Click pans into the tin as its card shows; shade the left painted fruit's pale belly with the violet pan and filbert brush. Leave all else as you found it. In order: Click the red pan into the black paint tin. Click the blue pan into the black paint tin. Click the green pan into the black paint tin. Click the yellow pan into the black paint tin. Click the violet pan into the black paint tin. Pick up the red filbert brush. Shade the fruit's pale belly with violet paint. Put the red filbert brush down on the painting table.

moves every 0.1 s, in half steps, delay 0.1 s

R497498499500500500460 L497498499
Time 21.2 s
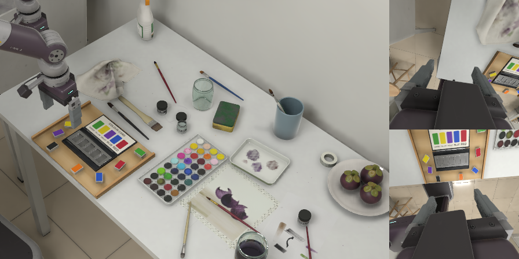C548 R431797522500600500579500439094e379705491 L397814603500600500579500438094e344724573

R502504499500494500460
R511510498500482500460
R527526497500462500480e536498519
R543542496500440500500e559502528 Le503498501
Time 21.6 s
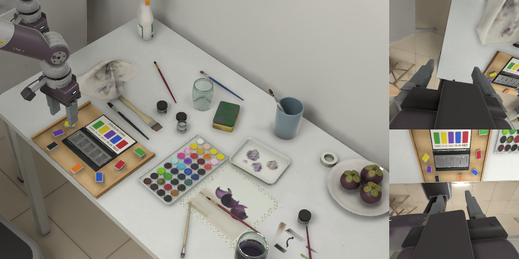C548 R434800522500600500587500451041e383705493 L396814603500600500579500438094e344723573

R559558495500420500500
R571572495502402499500
R578578495501394497500
R579576494501394497500
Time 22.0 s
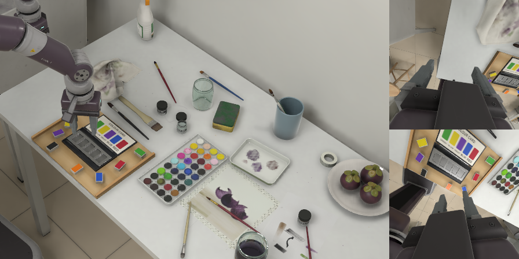C548 R449815521499600500599501517041e402710500 L397814603500600500579500438094e344723573

R574572492501398497500
R568566494502406496500
R554560496502424496500
R538554497501444497500
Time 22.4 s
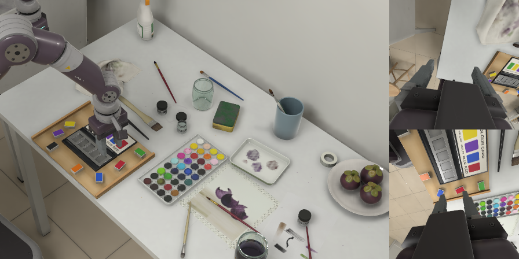C548 R463830520499600500566501575041e419721504 L397814603500600500579500438094e344723573

R522544497499466496500
R509532499499486496500
R502522499 L497498499
R497514499
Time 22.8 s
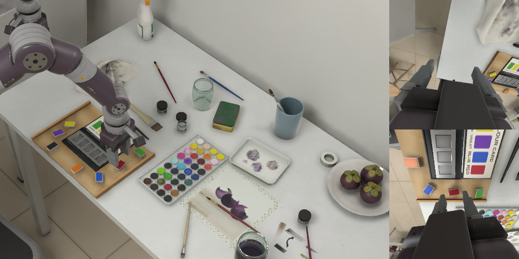C548 R466838520500600500554500584041e424726505 L397814603500600500579500438094e344723573

R497508499
R497506499500500500500
hold
hold
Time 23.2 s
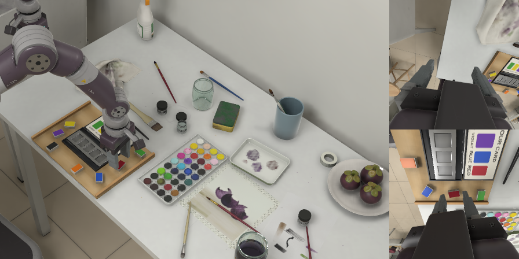C548 R466840520500600500554500584041e425727506 L397814603500600500579500438094e344723573

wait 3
R497496499
hold
hold
R497498499
R497504499
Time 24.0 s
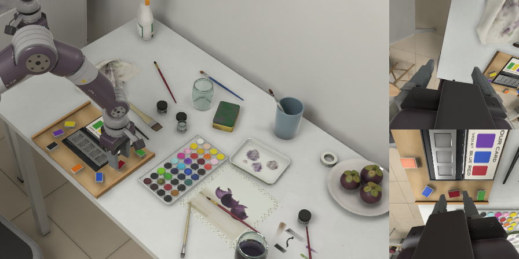C548 R466840519500600500554500584041e425727506 L397814603500600500579500438094e344723573

R497510499
R497514499
R497514499
R497512499
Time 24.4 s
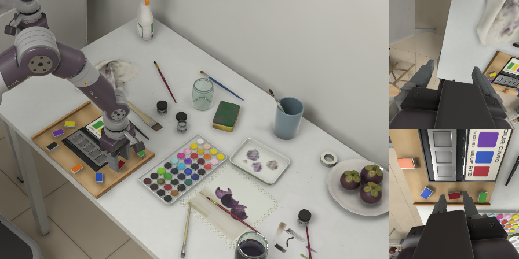C548 R466843519500600500554500584041e427729506 L397814603500600500579500438094e344723573

R497512499
hold
R497502499
hold
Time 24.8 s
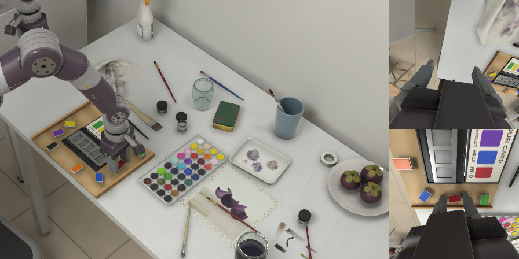C548 R466845519500600500554500584041e428730506 L397814603500600500579500438094e344723573

hold
R500496500500500500460
hold
R497498499
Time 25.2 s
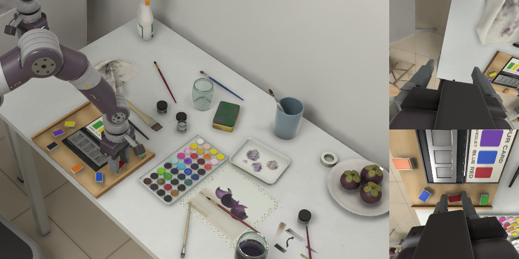C548 R466845519500600500554500584029e428730506 L397814603500600500579500438094e344723573

hold
R497496499
R497484499
R497470499
R491460504500502500500
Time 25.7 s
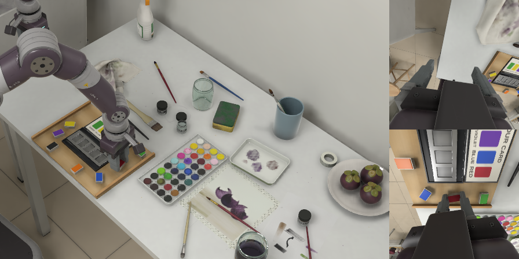C548 R466842519500600500554500584029e426728506 L397814603500600500579500438094e344723573

R481458508500506500500
R463470517500514500500
R447486525500520500500
R445496526500520500500
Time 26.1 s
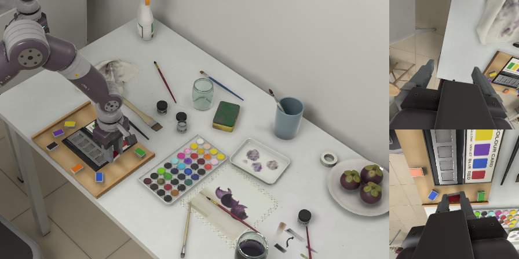C548 R459836523501600500562500579029e419722507 L397814603500600500579500438094e344723573

R452500522501518502500
R468506514501512502500
R483512506
R494512502500502500500
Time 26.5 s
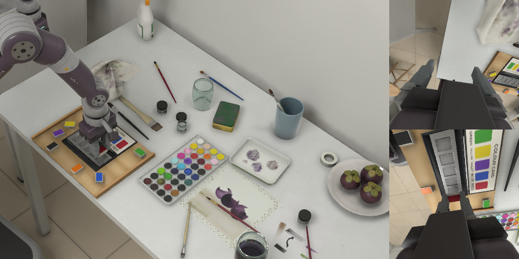C548 R452837526500600500569500573029e417722509 L397814603500600500579500438094e344723573

R497510499
R497508499
R497506499
hold
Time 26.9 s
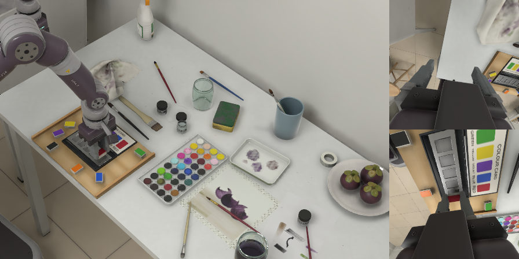C548 R452840526500600500569500572029e418723510 L397814603500600500579500438094e344723573

hold
hold
R497508499
R497516499
R498514501
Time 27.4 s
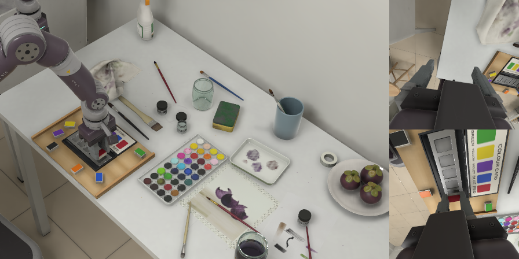C548 R452841526500600500569500572029e419724510 L397814603500600500579500438094e344723573

R498508501
R497508499
R497508499
R497510499
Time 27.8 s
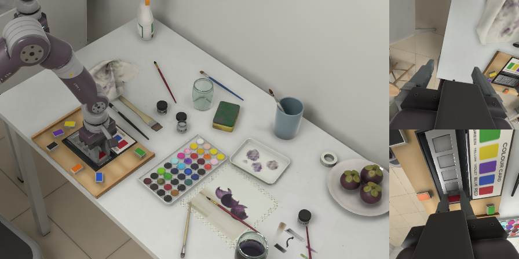C548 R452843526500600500569500572029e420725511 L396814603500600500579500438094e344723573

R497514499
R497518499
R497520499
hold
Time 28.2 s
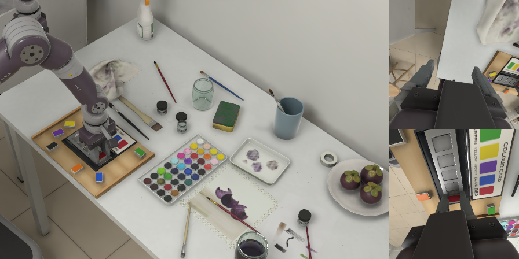C548 R452844526501600500569500572029e420726511 L396814603500600500579500438094e344723573

R497520499501500502500
hold
hold
R497510499
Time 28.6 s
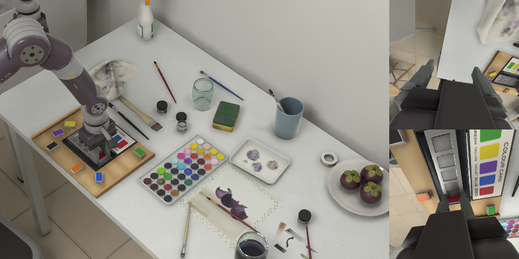C548 R452844526501600500569499572029e421726511 L396814603500600500579500438094e344723573

R497502499499500503512
R497500499
hold
hold
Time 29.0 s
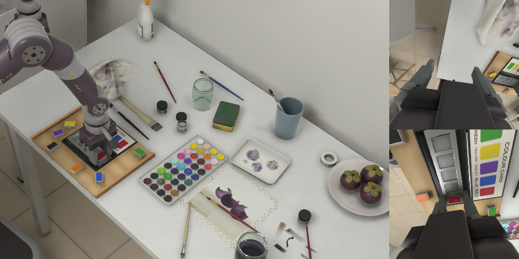C548 R452845526499600500569501572041e421726511 L397814604500600500579500438094e344723573

R497494499
R498482501
R497466499
R497458492502490499500
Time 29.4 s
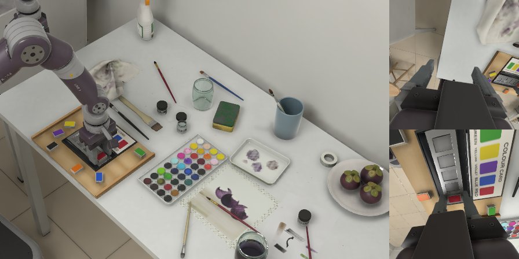C548 R452842526500600500569500572041e418724510 L397814603500600500579500438094e344723573

R499460484500478500500
R498476468500456500500
R500492452500434500500
R502502444500422500500
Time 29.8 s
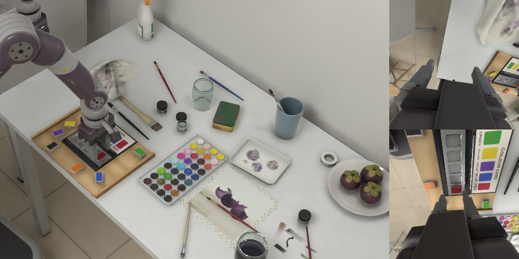C548 R452836521500600501549500587041e416720505 L396814603500600500579500438094e344723573

R499504443500422500500
R500504452499432498500
R499502462499448498500
R499504479497468499500e518496495 Le500502500
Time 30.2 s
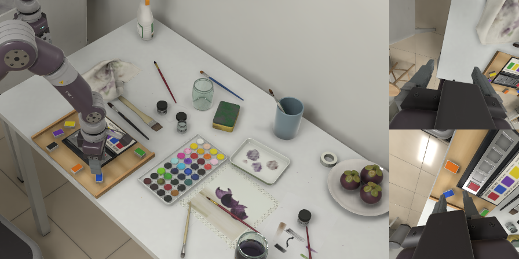C548 R453837510500600501498499600041e417720499 L397814603500600500579500438094e344723573

R498510489497484499500
R498514497
R497512499
R497508499
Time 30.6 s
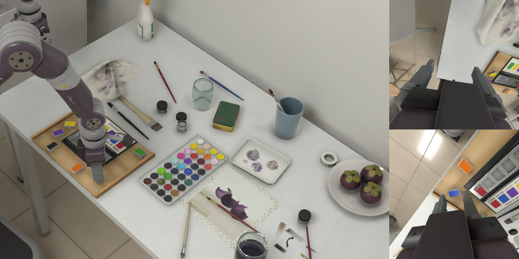C548 R453839508500600499487501599041e420720500 L397814603500600500579500438094e344723573

R497506499
hold
hold
hold
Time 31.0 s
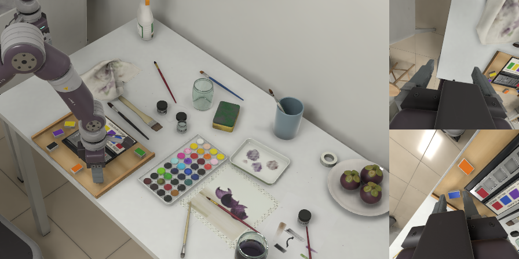C548 R453841508500600499488501599041e421721500 L397814603500600500579500438094e344723573

R499502498e514498503 Le500502500
R499510498
R500514500
R497514499
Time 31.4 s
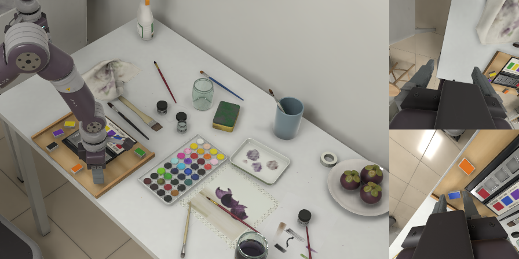C548 R453843508500600499488501599041e423722501 L397814603500600500579500438094e344723573

R497512499
R497510499
R497506499
hold
